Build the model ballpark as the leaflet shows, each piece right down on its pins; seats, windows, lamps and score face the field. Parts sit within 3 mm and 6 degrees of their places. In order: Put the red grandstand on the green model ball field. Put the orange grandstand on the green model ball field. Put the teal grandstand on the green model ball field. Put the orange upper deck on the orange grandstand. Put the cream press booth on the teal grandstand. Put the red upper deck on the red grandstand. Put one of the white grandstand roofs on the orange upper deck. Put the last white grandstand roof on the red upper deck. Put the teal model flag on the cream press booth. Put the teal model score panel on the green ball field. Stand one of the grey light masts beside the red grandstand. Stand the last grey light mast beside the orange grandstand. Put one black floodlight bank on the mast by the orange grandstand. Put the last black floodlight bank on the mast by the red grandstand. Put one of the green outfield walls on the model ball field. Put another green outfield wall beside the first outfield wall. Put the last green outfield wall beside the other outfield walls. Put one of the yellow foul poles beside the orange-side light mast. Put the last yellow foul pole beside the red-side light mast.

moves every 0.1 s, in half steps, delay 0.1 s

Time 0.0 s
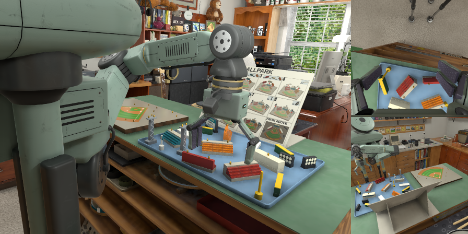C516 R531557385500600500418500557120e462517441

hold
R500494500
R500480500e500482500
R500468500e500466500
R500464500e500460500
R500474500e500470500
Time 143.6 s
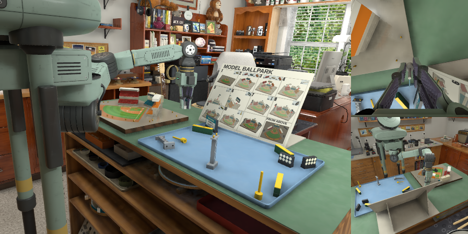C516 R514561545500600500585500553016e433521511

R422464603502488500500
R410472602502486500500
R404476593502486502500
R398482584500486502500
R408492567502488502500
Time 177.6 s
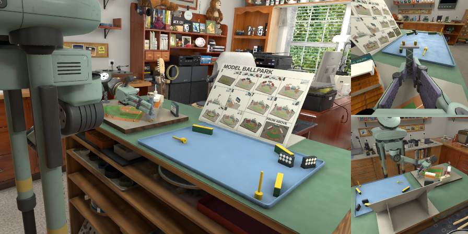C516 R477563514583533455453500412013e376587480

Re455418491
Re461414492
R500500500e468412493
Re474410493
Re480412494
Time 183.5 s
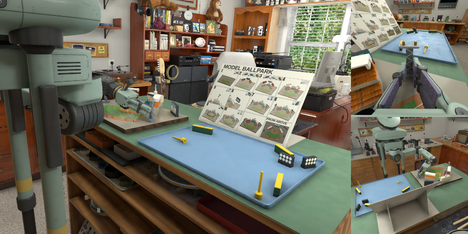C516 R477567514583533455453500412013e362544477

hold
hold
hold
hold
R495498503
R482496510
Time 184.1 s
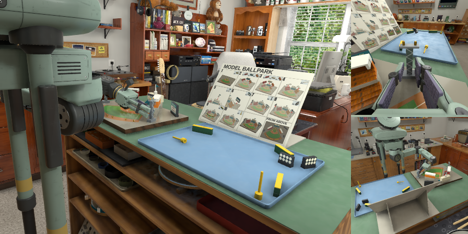C516 R477567514583533455453500412026e362544477

R469482517501500504500
R463454518505500511500
R469426517510500518500e504418491
R483406508514502526500e518392496
R503398497517504531500e530376496
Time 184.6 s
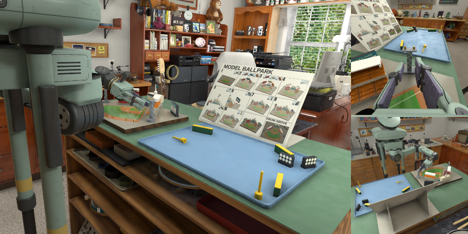C516 R470559518581540457453500412026e362536476

R530414479520506535500e542388503
R555444461520508535500e543430517
R580474445518510533500e546470541
R593496439517510531500e553490556
R595506438518510527500e563496564
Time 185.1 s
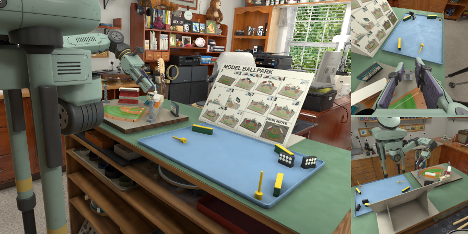C516 R482540510560571462447500415026e375513482

R598508433518510527500e577500571
R599510431518510525500e593508580
R599512431517510521500e610514580
R601514431514508519500e622510571
R603516428514508517500e635508563
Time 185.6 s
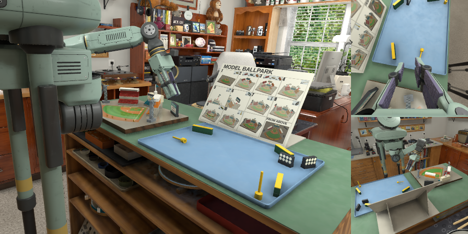C516 R507543492538588471439500420026e401514502

R605518428514510515500e641498547
R605520428511510512500e647500533
R603522428511510512500e647500519
R603522426511510512500e651506508
R603520426512510510500e652502491
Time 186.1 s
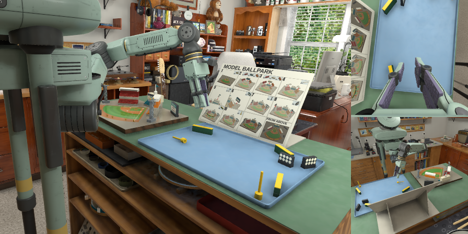C516 R532547475524594477433499426026e433514509

R603520426512510510500e653508477
R603522428513510512500e647502459
R605524428513510512500
R605522428512510510500
R603520428512510510500
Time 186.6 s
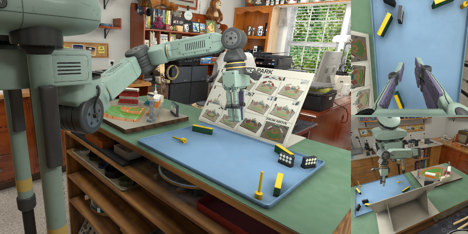C516 R560553455512598486426499432026e473514500

R603520430512510510500
R601528431514510509500
R595538438514510507500
R577546448511508504500
R545548474504504501500
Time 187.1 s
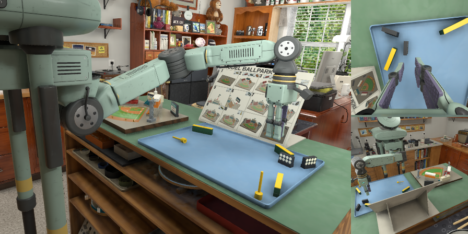C516 R588561435500600498420499440026e508517470

R519542492502502500500
R505526503
hold
hold
hold
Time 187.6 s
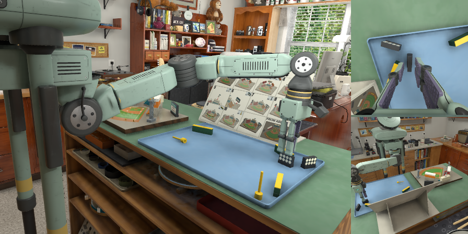C516 R592568432500600500419500441026e510519468

hold
hold
R498516502500502500500
R498532502500504500500
R498538502
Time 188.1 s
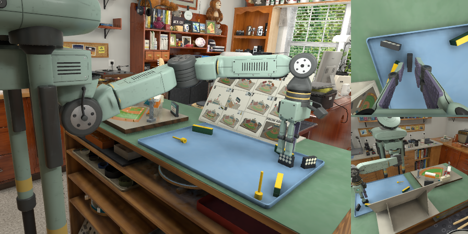C516 R591570433500600500419500442026e510520469

R500530500
R500518500
R500508500
hold
hold
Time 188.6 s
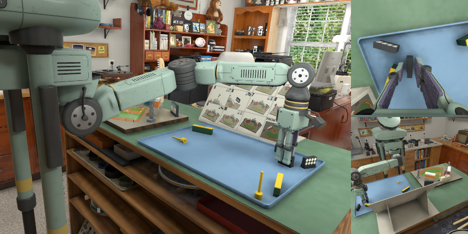C516 R591576432500600500418500442026e510523471

R500500500500500500481
hold
hold
hold
hold
hold
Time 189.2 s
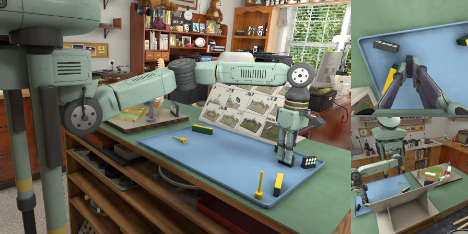C516 R591576432500600500418500442012e510523471

hold
hold
R498498502
R486486511500504500500
R470474523500508500500
R444464541500516500500
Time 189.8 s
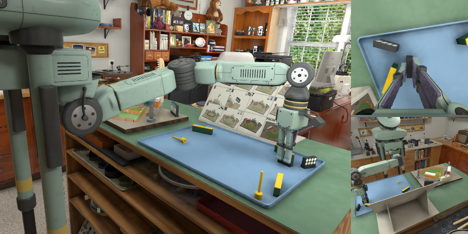C516 R590575433500600500418500443011e509522472

R422462554500522500500
R404464568498528502500
R399468571498528502500
R397470574498528502500
R397470572500530502500
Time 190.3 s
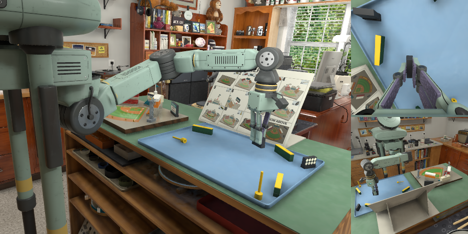C516 R570566448501600500408501460011e490516490

R399470571501530504500
R399470571501528504500
R399470573498528502500
R399470573498530502500
R397470574500530502500
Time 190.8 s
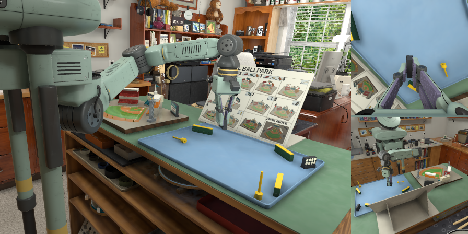C516 R544558467501600500401501485011e463515505

R397470572500528502500
R399470571500528502500e390494510
R399472573501530504500e389488500
R399470573501530504500e392490493
R399470571498528502500e388490484
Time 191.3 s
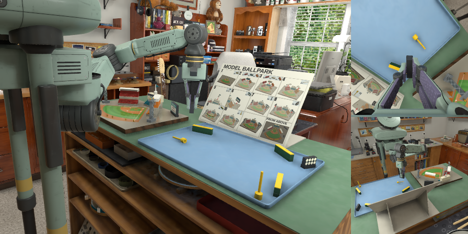C516 R515549488501600500401501515011e428516509

R399470573500528502500e389478471
R399472571500528502500e399488469
R401474571500528502500e409494469
R406482568500528502500e417498467
R429496550500520502500e441502476
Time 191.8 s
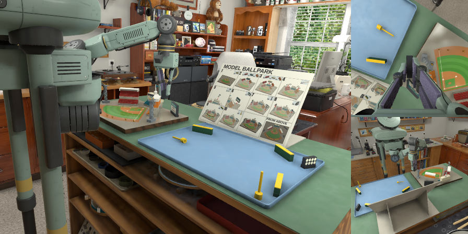C516 R491543505501600500407500537011e407514504

R457508530500512500500e461502482
R479510517500506500500e480488484
Re488482484
R498500502
R500500500500500500500
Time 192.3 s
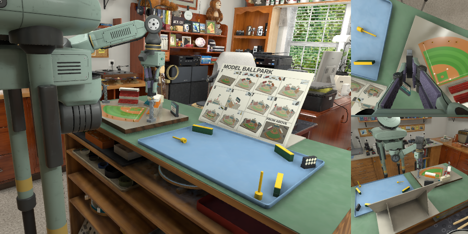C516 R480543513500600500412500547011e396512498

hold
hold
R500502500
R500506500
R500510500
R500510498
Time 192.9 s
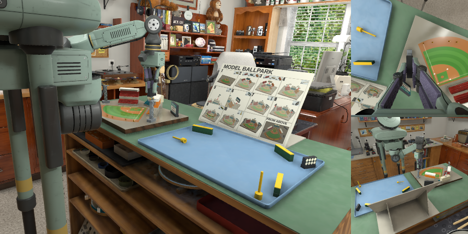C516 R480544513500600500412500547011e396512498

R500510498
R500510500
R500510500
R500510500
R500508500
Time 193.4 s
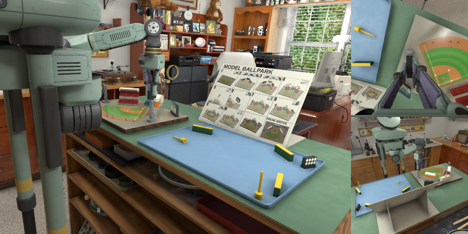C516 R480546513500600500412500547011e396514498

hold
R500502500
R500502500
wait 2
R500502500500500500517
hold
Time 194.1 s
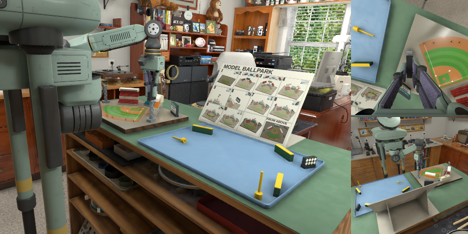C516 R480547513500600500412500547011e395514499

hold
hold
hold
hold
R500480500
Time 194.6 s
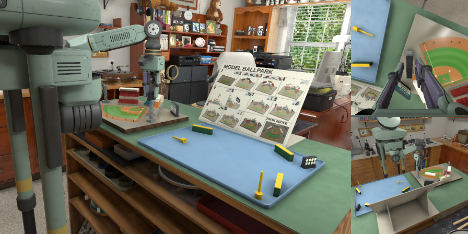C516 R480548513500600500412500547028e395514499

R502444500
R520424487500490500500e528448490
R552436466500472500500e553450501
R579466450500458502500e572464513
R591494441500452500500
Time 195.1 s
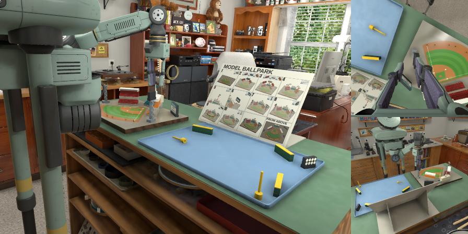C516 R487534508500600500406500535028e401506498

R591512441500450500500e574476512
R591520441500450500500e580490519
R593526441500450498500e590506525
R593528441500450498500e595516524
R591526441500450498500e596516518
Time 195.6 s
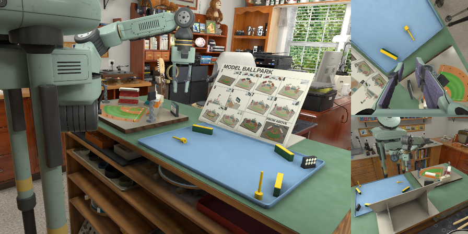C516 R511538492499600500400499490028e423502502

R593524441500450498500e601518513
R591524441500450498500e599512503
R592526443500450498500e602518498
R592526443500450498500e597508487
R592526443500452498500e596512481
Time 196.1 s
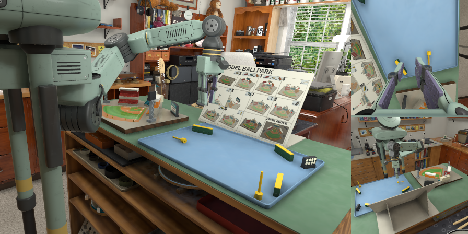C516 R538545475499600500417499444028e455506503

R591524441502450498500e599516476
R593526441502450498500
R592526443500452498500
R592526443500450498500
R591524441500450498500
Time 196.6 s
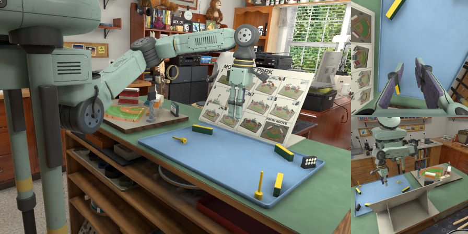C516 R562552460499600500450499413028e480507493

R593524441502450498500
R594526442502450498500
R592526443500450498500
R592526443500450498500
R594526442502450498500
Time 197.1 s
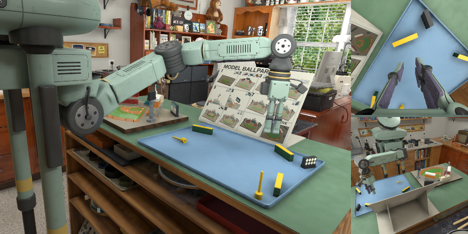C516 R586558444499600499494499400028e503511474

R592528443502452498500
R590532445502454498500
R574534455502460498500
R552534468502472498500
R530526485502484498500
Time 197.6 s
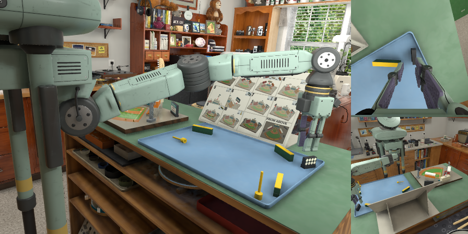C516 R605565431499600500529500404028e518519451

R514514497
R506504501500498498500
hold
hold
hold
R500516500500498500500
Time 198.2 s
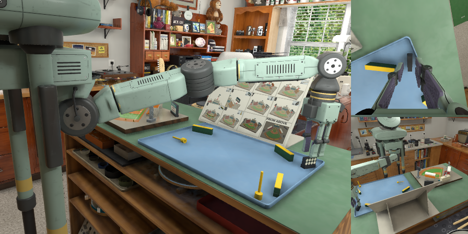C516 R608568430500600500533500406028e520522445

R502532500500496500500
R502538500500496500500
R500530500
R500518500
R500510500
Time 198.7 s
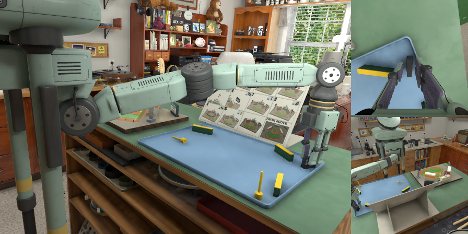C516 R608574430500600500535500407028e520524448

hold
hold
hold
R500500500500500500479
hold
hold
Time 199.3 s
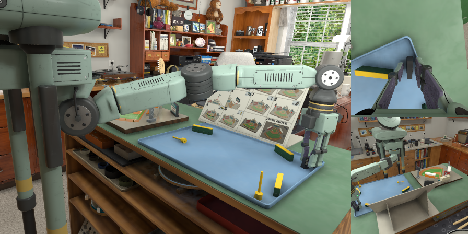C516 R608576430500600500535500406027e520525448

hold
hold
hold
hold
hold
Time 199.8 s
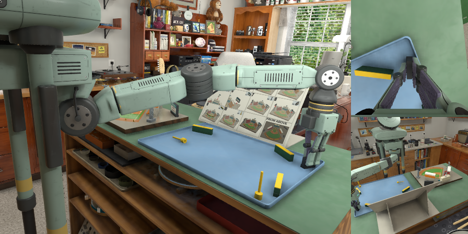C516 R608576430500600500535500406011e520525448

R498486500
R498462500
R488430511
R471406527
R444406553
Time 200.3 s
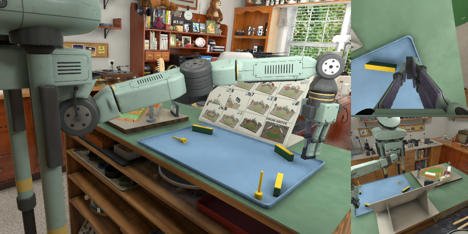C516 R606566431500600500535500406011e520522448

R420432575
R403458591
R394480595
R392490595e401488616
R392492597e400498604
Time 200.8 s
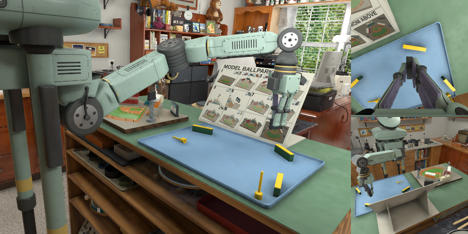C516 R584552452501600501535500407011e501508474

R394492595498498502500e399502590
R392492594e399514582
R390492596e393518573
R390492598e391512561
R390492596
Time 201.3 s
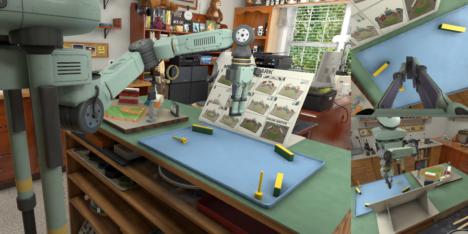C516 R556550477501600500536500407011e473509498

R391492592
R391494592
R389494592
R389492590e389502508
R389492590e393500499
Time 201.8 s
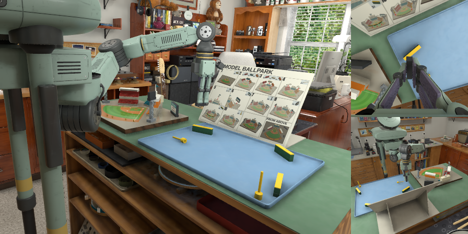C516 R527548501501600500536500407011e443511508

R389492590e399508496
R391492590e409516495
R387492590
R388492588500498502500
R388492588
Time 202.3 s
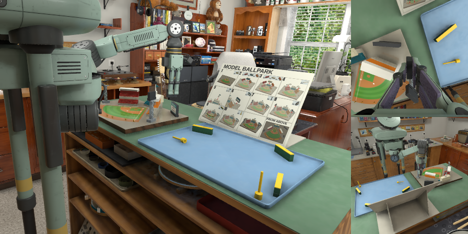C516 R498545525501600500536499407011e417513507

R386492589e432492472
R386492587e438486469
R387492584e449496474
R386492587
R386492585
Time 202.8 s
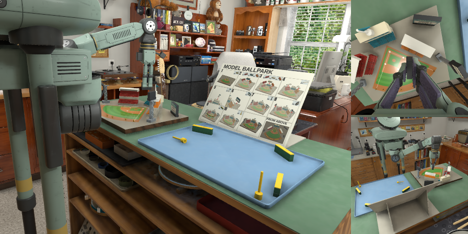C516 R468543547500600500537499407011e400514501

R384492585
R384492585
R386494585
R384494585
R385494583
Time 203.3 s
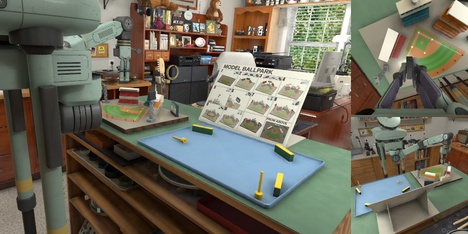C516 R438541569500600499537499407011e395515499

R387498580
R404506568
R435516547
R465518528
R487512513
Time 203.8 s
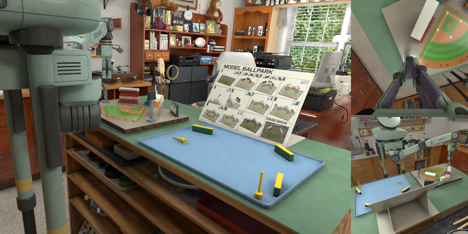C516 R414543586500600499537499407011e404515503

R499504506
R500500502
hold
hold
R502502500500498500500
R504506499
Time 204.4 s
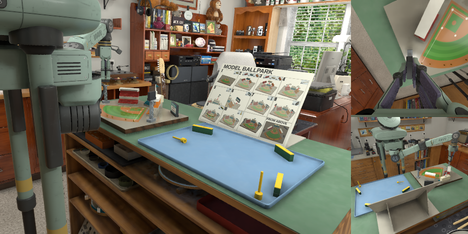C516 R413543587500600500537500407011e405516504

R502510500
R500512500
R500512500
R500510500
R500510500
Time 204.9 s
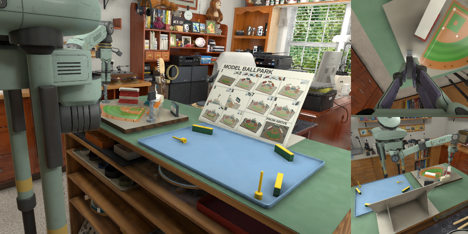C516 R414546587500600500538500407011e403517503

R500510500
R500508500
R500504500
R500504500
hold
hold
